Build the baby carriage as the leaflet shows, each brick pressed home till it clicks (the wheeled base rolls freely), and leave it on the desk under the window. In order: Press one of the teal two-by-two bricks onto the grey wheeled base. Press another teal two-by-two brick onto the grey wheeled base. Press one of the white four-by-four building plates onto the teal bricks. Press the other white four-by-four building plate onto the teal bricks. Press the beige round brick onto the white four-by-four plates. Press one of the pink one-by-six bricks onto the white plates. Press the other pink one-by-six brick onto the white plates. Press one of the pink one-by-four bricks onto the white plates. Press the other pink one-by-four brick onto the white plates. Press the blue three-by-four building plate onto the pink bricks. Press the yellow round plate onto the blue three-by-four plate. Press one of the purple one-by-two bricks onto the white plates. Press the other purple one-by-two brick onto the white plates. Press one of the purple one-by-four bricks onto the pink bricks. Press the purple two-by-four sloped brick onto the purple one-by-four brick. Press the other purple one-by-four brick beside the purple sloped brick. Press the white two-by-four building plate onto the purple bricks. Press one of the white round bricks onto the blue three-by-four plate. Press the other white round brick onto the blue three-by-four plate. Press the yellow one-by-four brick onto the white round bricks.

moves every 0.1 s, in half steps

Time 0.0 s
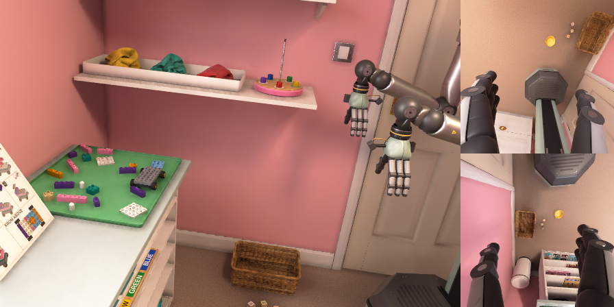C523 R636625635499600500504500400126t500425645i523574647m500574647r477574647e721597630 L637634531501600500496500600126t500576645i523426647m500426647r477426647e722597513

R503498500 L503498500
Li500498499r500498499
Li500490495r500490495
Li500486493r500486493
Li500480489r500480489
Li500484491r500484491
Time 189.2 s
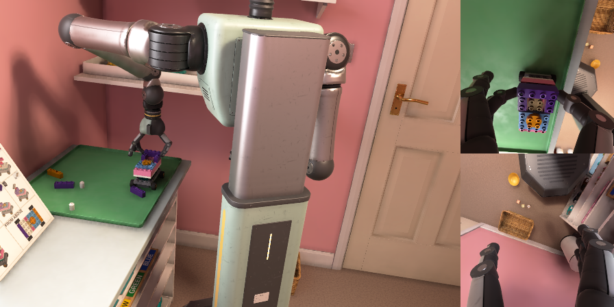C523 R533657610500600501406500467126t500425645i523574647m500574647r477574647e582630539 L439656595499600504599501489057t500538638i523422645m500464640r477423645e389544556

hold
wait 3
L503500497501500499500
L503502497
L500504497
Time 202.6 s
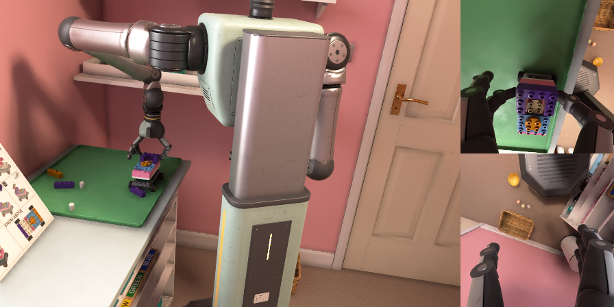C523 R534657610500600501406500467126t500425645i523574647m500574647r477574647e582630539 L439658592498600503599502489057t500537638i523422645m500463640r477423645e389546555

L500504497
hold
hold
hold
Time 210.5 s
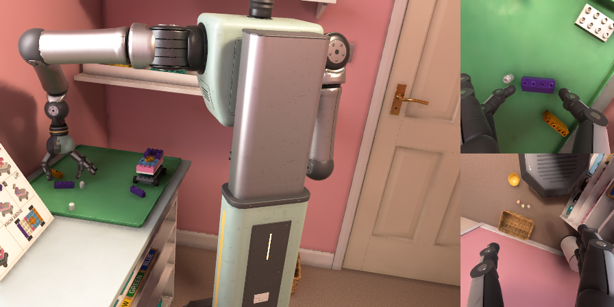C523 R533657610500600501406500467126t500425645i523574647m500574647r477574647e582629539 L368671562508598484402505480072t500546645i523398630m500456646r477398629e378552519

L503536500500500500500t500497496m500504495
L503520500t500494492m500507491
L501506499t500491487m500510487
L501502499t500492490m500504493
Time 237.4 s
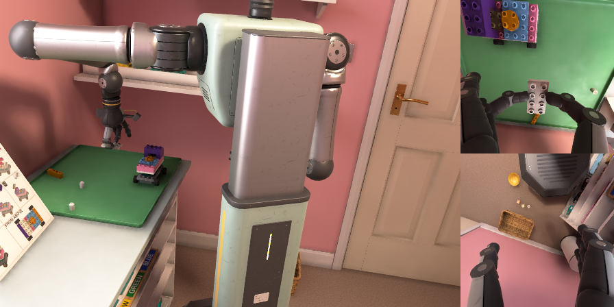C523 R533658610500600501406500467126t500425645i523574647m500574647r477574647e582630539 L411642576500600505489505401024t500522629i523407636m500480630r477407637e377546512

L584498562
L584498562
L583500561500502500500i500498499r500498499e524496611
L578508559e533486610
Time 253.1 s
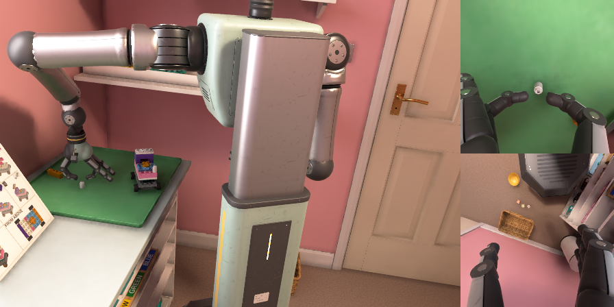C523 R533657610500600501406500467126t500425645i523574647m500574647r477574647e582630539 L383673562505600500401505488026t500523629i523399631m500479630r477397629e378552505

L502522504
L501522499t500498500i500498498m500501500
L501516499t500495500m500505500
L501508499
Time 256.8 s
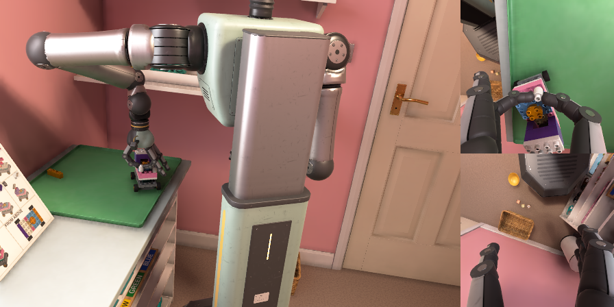C523 R533657610500600501406500467126t500425645i523574647m500574647r477574647e582629539 L435657563503600498401504512010t500515628i523414642m500488630r477413641e379555525

L501504499
L501508499499500499500
L501510499
L503510500
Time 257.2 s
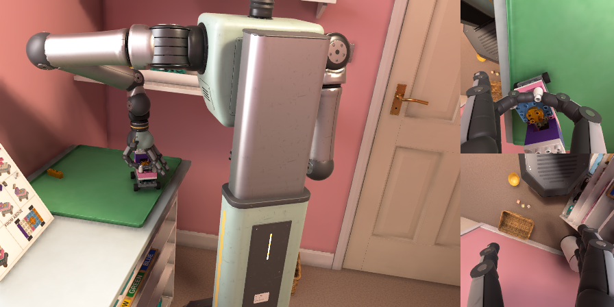C523 R533657610500600501406500467126t500425645i523574647m500574647r477574647e582629539 L435658563504600498401504512010t500515628i523414642m500488630r477413641e379555525

L504508498
hold
L503508497
hold
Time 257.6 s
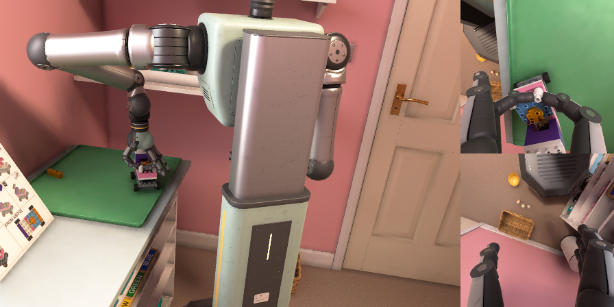C523 R533657610500600501406500467126t500425645i523574647m500574647r477574647e582629539 L435658563504600498401504512010t500516628i523414642m500488630r477413641e379555525

hold
hold
hold
L503500500506500500500
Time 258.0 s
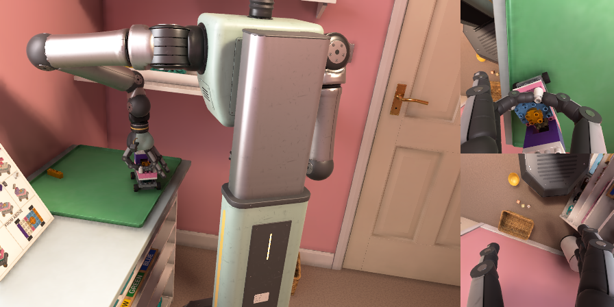C523 R533657610500600501406500467126t500425645i523574647m500574647r477574647e582630539 L435659563504600498401504512010t500516628i523414642m500488630r477413641e379556526

L503502500510500498500
L503504497511500497500
L503504497510500495500
hold
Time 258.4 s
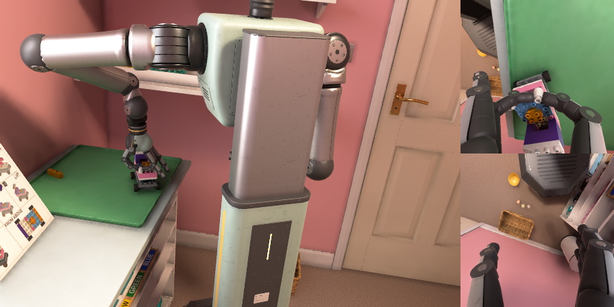C523 R533657610500600501406500467126t500425645i523574647m500574647r477574647e582629539 L435659563507600505401506512010t500516628i523414642m500488630r477413641e378555519

hold
hold
hold
hold
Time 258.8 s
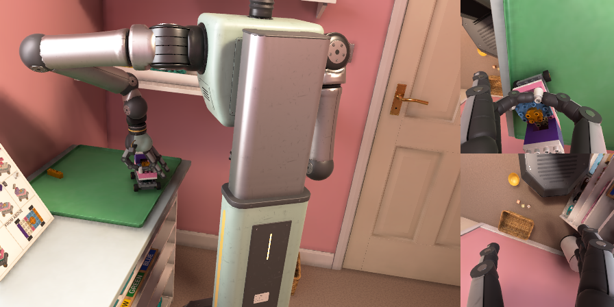C523 R533657610500600501406500467126t500425645i523574647m500574647r477574647e582629539 L435659563507600505401506512010t500516628i523414642m500488630r477413641e378555518

Lt500486492i500497498m500523485
L504500498t500493496i500499499m500512494
L504498498t500501500i500499500m500501500
L503498500501500501500m500499500
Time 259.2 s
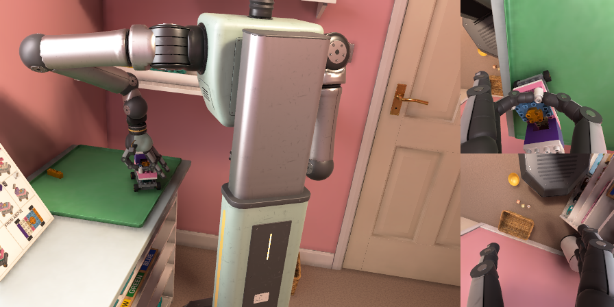C523 R533657610500600501406500467126t500425645i523574647m500574647r477574647e582630539 L435659563507600505401506512011t500517629i523415642m500488630r477413641e378555518

Lt500501500i500499499
Lm500499500
L503496500t500501500m500498500r500499499
L500488500t500505500i500499499m500494500r500497498
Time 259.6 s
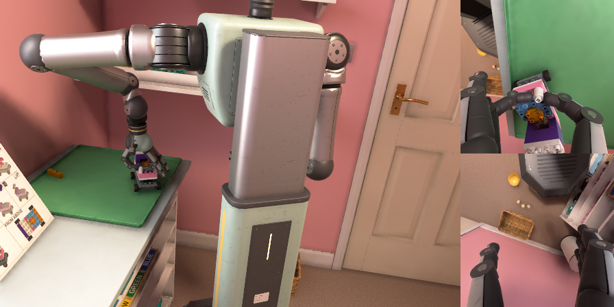C523 R533657610500600501406500467126t500425645i523574647m500574647r477574647e582629539 L435659563506600506401506512015t500518629i523414642m500486630r477413641e378555518

L497476500t500505500i500491494m500493500r500491494
L482464502499502501500t500504500i500487491m500495500r500490493
L462456506499504501500t500500501i500487491m500499500r500492494
L438468512499508501500t500502500i500491493m500497500r500494495
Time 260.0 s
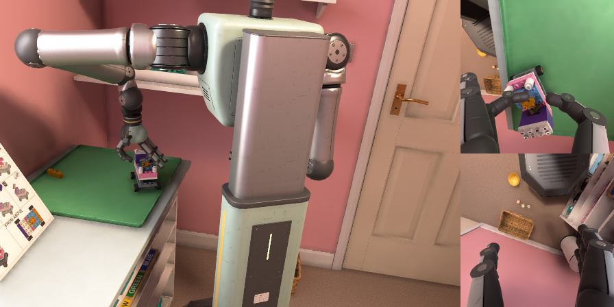C523 R533657610500600501406500467126t500425645i523574647m500574647r477574647e582629539 L429651564506600505401505515024t500522629i523402633m500481630r477403635e377552514

L422484516499510501500t500505500i500495495m500494500r500496496
L413494519499510501500t500509500m500490500r500494494
L410496519497510503500t500511502i500497497m500489501r500493494
L412498518499510504500t500512506i500498498m500488506
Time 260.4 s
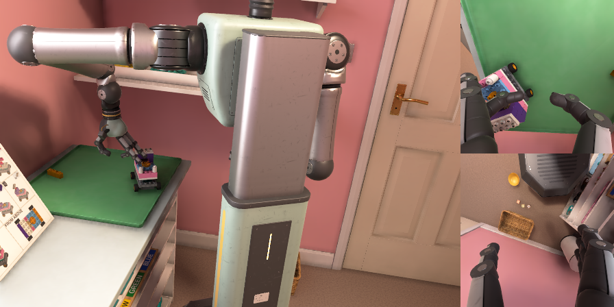C523 R533657610500600501406500467126t500425645i523574647m500574647r477574647e582629539 L409650568505600503403504522041t500530630i523401633m500471631r477401632e377549506

L412498518499510504500t500513510m500488510r500496496
L412498518499510504500t500513513m500488513r500498498
L410498519500510503500t500510511m500493510e498488509
L410498519500510503500i500497498m500495506e499492513
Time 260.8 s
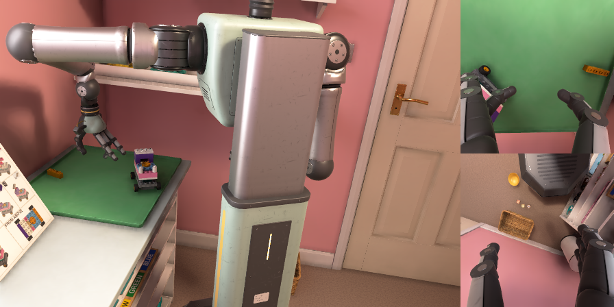C523 R533657610500600501406500467126t500425645i523574647m500574647r477574647e582629539 L389650572504600502405503530070t500544643i523402633m500457645r477398629e377547505

L410498519499510504500m500498503
L414506515497510503500i500496496
L415514517499510504500i500497497
L419530516500508503500
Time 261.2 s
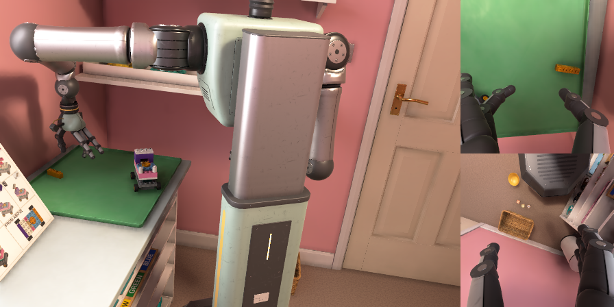C523 R533657610500600501406500467126t500425645i523574647m500574647r477574647e582629539 L370653577502600501407502537073t500546645i523399630m500455647r477397629e377548510

L426546514500508503500
L433556512499508504500i500499499
L440556513499506504500
L454544510500504503500t500501500
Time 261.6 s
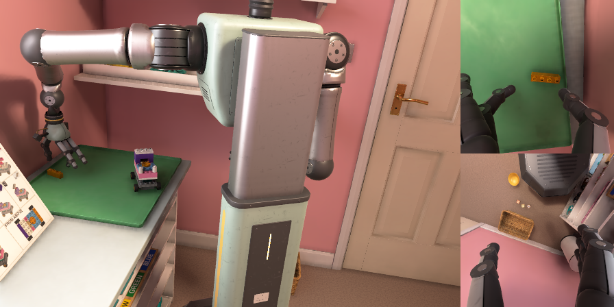C523 R533657610500600501406500467126t500425645i523574647m500574647r477574647e582629539 L355665580501600499409501542072t500545645i523398629m500455647r477397629e378552520

L472528504501504501500
L489512501
hold
hold
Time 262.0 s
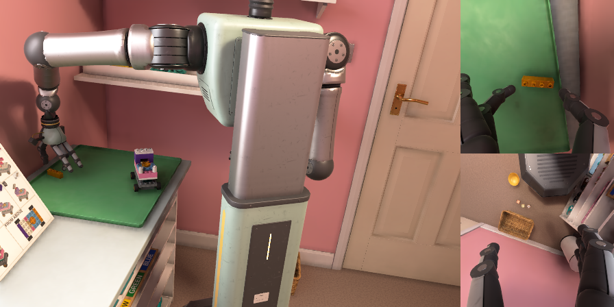C523 R533657610500600501406500467126t500425645i523574647m500574647r477574647e582629539 L353668580501600500410501543073t500546645i523398629m500455647r477397629e379555524

hold
L501508499
L501518499
L503520500500500503500
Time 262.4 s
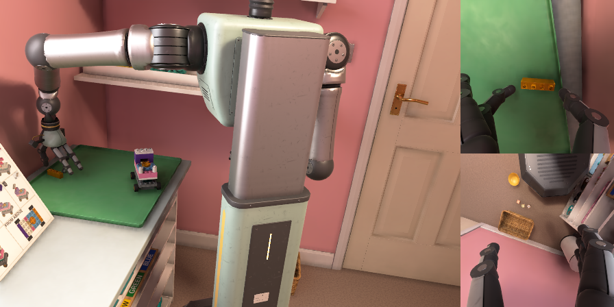C523 R533657610500600501406500467126t500425645i523574647m500574647r477574647e582629539 L352670580500600500410500543073t500546645i523397629m500455647r477397629e379556524

L503518500
L504514498
L504506498
L510500495
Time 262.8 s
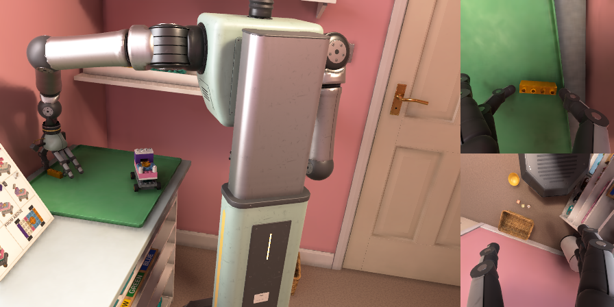C523 R533657610500600501406500467126t500425645i523574647m500574647r477574647e582629539 L353673580499600500410500543073t500546645i523397629m500455647r477397629e379557525

L519498490e497494495
L523498489
L522498490
L512504492
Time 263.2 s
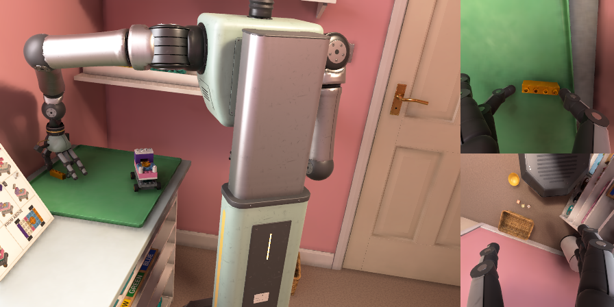C523 R533657610500600501406500467126t500425645i523574647m500574647r477574647e582629539 L357674578499600500410499543073t500547645i523397629m500455647r477397629e379556523

L503510497
L499510501
L497506503
L497502500
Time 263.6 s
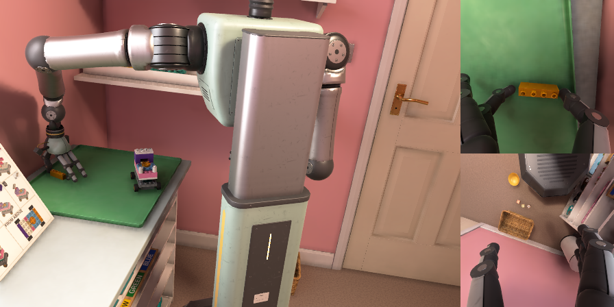C523 R533657610500600501406500467126t500425645i523574647m500574647r477574647e582629539 L356676578499600500410500543073t500547645i523397629m500455647r477397629e379557524

hold
hold
Lt500498499m500502498
L503498500t500495494m500505494
L503500500t500491489m500508489
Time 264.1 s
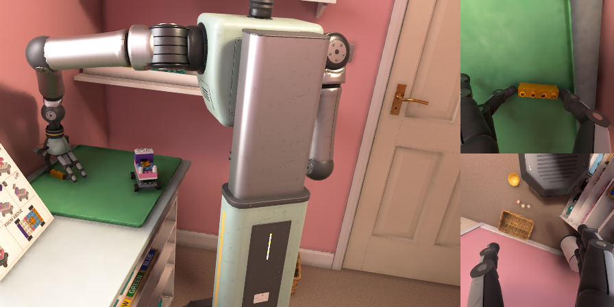C523 R533657610500600501406500467126t500425645i523574647m500574647r477574647e582629539 L356676578499600500410500543066t500543642i523397629m500459643r477397629e379557524

Lt500490486m500505493
Lt500496493m500504493
Lt500494502i500502502m500513500r500502502
Lt500487504i500505504m500527496r500506505
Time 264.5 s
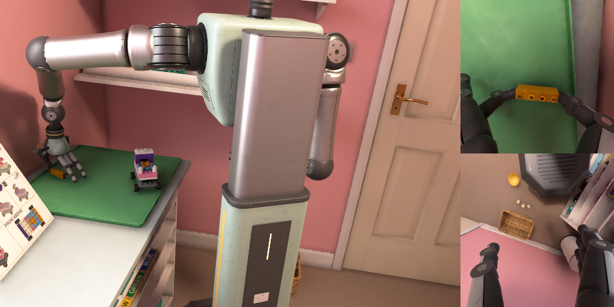C523 R533657610500600501406500467126t500425645i523574647m500574647r477574647e582629539 L356676578499600500410500543059t500539636i523398630m500463638r477398630e379557524

Lt500478500i500506505m500536491
Lt500476496i500506505r500506505
Lt500474491i500506505m500532486r500506505
Li500506505r500506505
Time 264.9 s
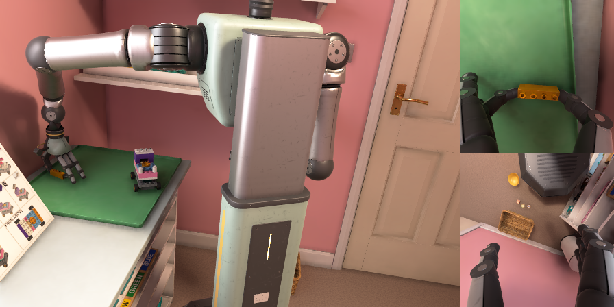C523 R533657610500600501406500467126t500425645i523574647m500574647r477574647e582629539 L356676578499600500410500543057t500540640i523405635m500465639r477405636e379557524

Li500507505r500507505
Li500507504
Li500507504
L503494500i500507504m500534486r500503502
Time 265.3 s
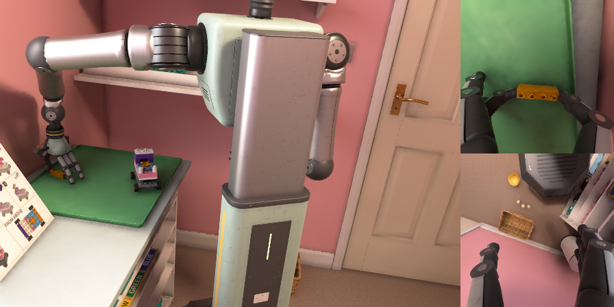C523 R533657610500600501406500467126t500425645i523574647m500574647r477574647e582629539 L356676578499600500410500543057t500538639i523413641m500464639r477411640e379557524

L504482498500498500500i500507504r500503502
L511466497
L532440494500492500500
L553420491500486500500t500476492i500503501
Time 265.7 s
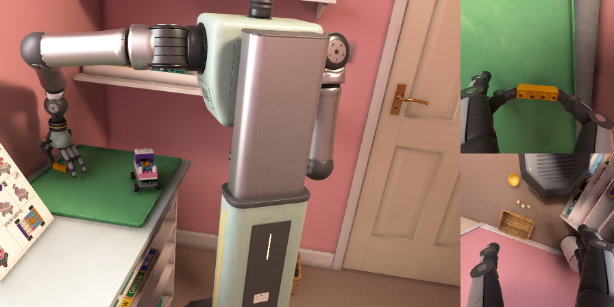C523 R533657610500600501406500467126t500425645i523574647m500574647r477574647e582629539 L361667578499600500408499539057t500538639i523419644m500464639r477414642e378554520

L566416489500482500500
L573420488500482500500
L579422487500480500500i500502501
L581426487499478499500
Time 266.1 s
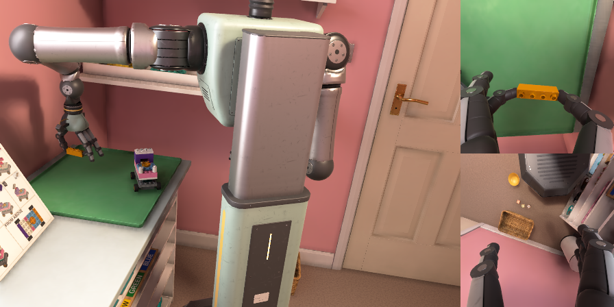C523 R533657610500600501406500467126t500425645i523574647m500574647r477574647e582629539 L377650575499600501403499525057t500538639i523422645m500464639r477414642e377548509

L588438485499476499500
L597452485499476499500
L603472485499474499500
L608488484500472497500e498496517
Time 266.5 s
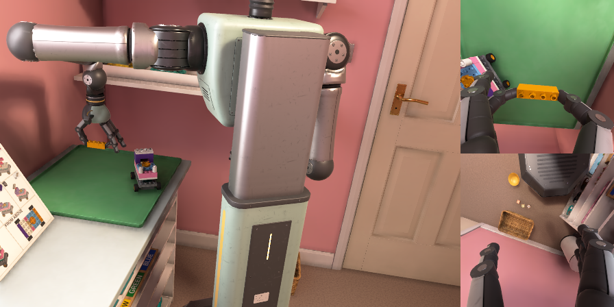C523 R533657610500600501406500467126t500425645i523574647m500574647r477574647e582629539 L398641572499600500400499506057t500538639i523423645m500464639r477414642e377547506

L610498483501470499500e500500530
L610498483500470500500e498500538
L612500483499470499500
L608504484500472497500
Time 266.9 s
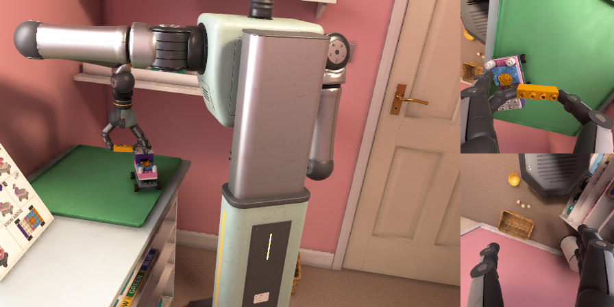C523 R533657610500600501406500467126t500425645i523574647m500574647r477574647e582630539 L421641568499600500401499484057t500538639i523423645m500464639r477414642e377547515

L604520483500472497500e510508579
L595534484500474500500e513514590
L572538489500480500500e515524573
L546534493499488499500e511522548
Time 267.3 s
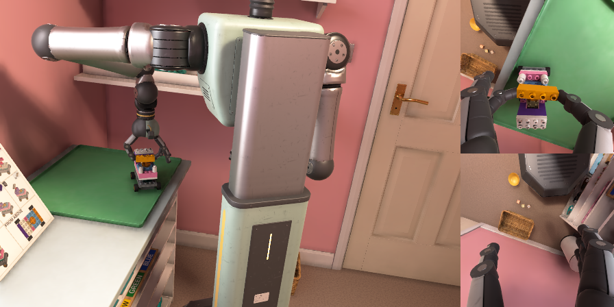C523 R534657610500600501406500467126t500425645i523574647m500574647r477574647e582629539 L439649565499600500405499468057t500538639i523423645m500464639r477414642e380550532

L522520496e505514521
L507504498501498499500e501504501
hold
L501498499
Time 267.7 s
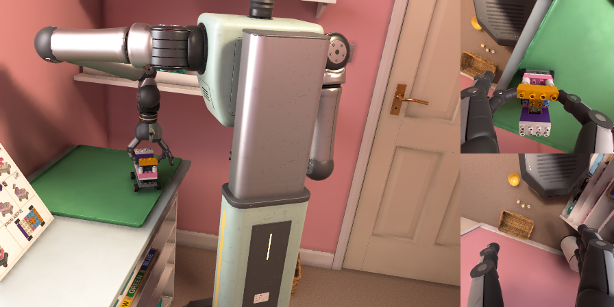C523 R533657610500600501406500467126t500425645i523574647m500574647r477574647e582629539 L441650565500600500406500467057t500538639i523423645m500464639r477414642e381552534

hold
L500502500497498500500
L499506501493496499500
L500506500
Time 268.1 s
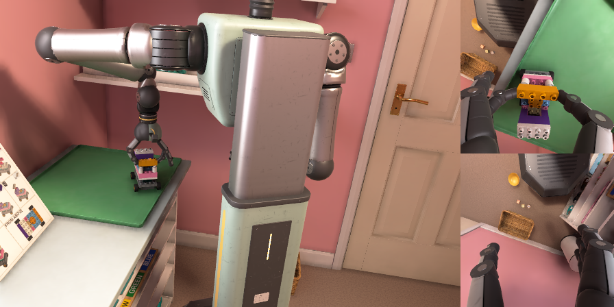C523 R533657610500600501406500467126t500425645i523574647m500574647r477574647e582629539 L440651565501600497406499465057t500538639i523423645m500464639r477414642e381552535

L501504499
L501504499
L503504500
L503504500
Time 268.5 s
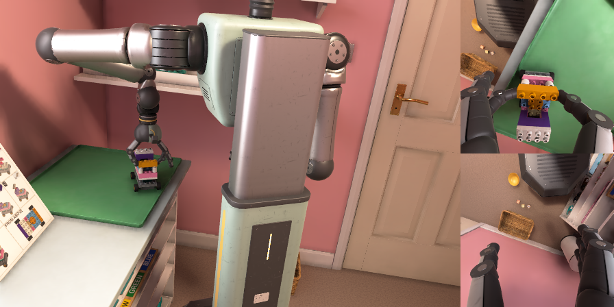C523 R533657610500600501406500467126t500425645i523574647m500574647r477574647e582629539 L440652565501600497406500465057t500539639i523423645m500464638r477414642e381553535

L501506499
L501508499
L501510499
hold
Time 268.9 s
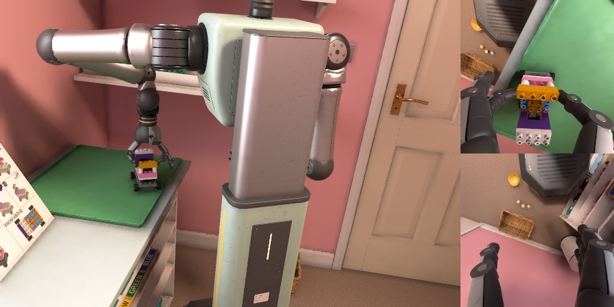C523 R534657610500600501406500467126t500425645i523574647m500574647r477574647e582629539 L440653566501600497406500465057t500539639i523423645m500464638r477414642e381554536

hold
L503502497t500482494m500526492
L503498497t500494499m500509499
Lt500500501m500500501
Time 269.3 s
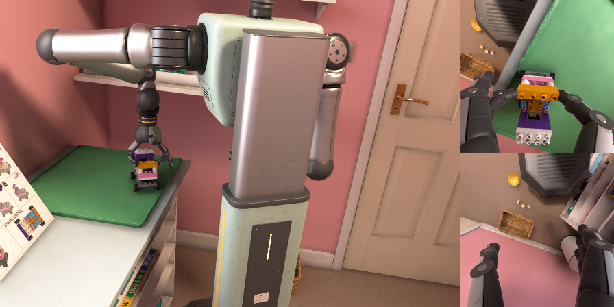C523 R533657610500600501406500467126t500425645i523574647m500574647r477574647e582630539 L440653566501600497406500465058t500540639i523423645m500464638r477414642e381554535

Lt500500502m500500502
Lm500500503
L501498499t500500503m500500503
L501492499t500501504m500498505
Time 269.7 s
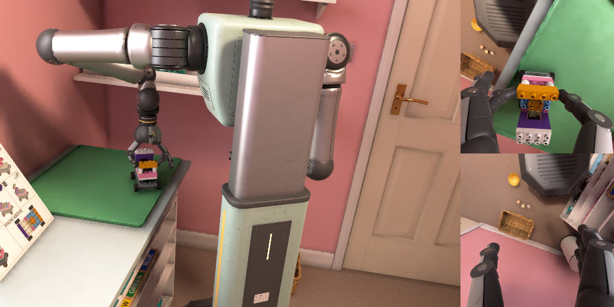C523 R533657610500600501406500467126t500425645i523574647m500574647r477574647e582630539 L440653565501600497406500465062t500541641i523423645m500461642r477414642e381553536

L501484499t500502506m500497507
L501470499e497478500
L503456500t500502502i500490495m500498502r500493495e496460504
L503444500i500484491m500499500r500489492e499454504
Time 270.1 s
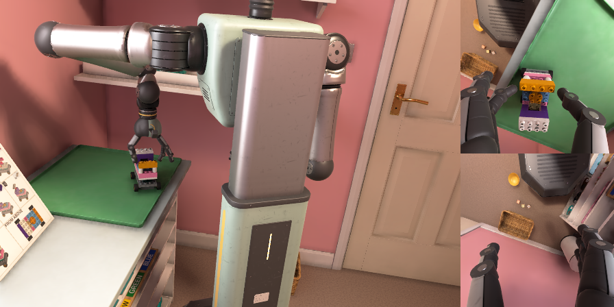C523 R533657610500600501406500467126t500425645i523574647m500574647r477574647e582630539 L440646565501600497406500465068t500544646i523419644m500458647r477411640e381549535

Re500496500 L501438499t500502499i500484491r500488491e500444500
L496438502i500487491m500498499r500490493e497444492
Re499504501 L489440506i500489491r500493494e499442486
L482448511i500492493e496456480
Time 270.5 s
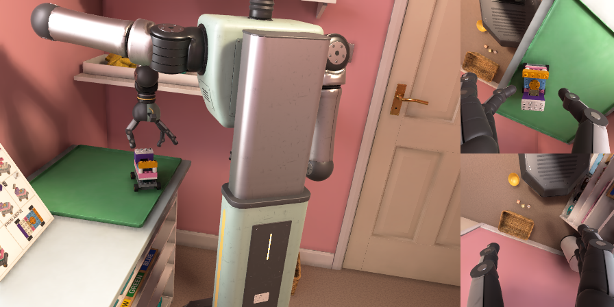C523 R533657610500600501406500467126t500425645i523574647m500574647r477574647e582630539 L438632567501600498406500465071t500546645i523402633m500456646r477400632e380537534

L478460515i500494495r500498498e496472480
L478478513
L485488508i500498499r500497498
L495494503r500496496
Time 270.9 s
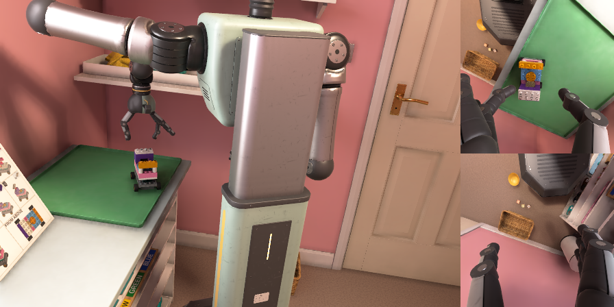C523 R533657610500600501406500467126t500425645i523574647m500574647r477574647e582629539 L434628569501600497406500465072t500546645i523397629m500456646r477400631e380533530

hold
Lr500498498
hold
hold
